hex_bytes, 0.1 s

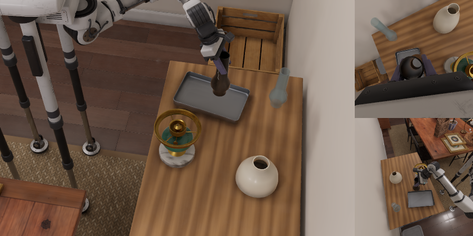R 193 1316 1225, 46 87 -18, -35 -1 -93, 41. Camera 1595, 2 80 60, 100 -2 0

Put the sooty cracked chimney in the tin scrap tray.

7D47438EB8227FE7B6B3A
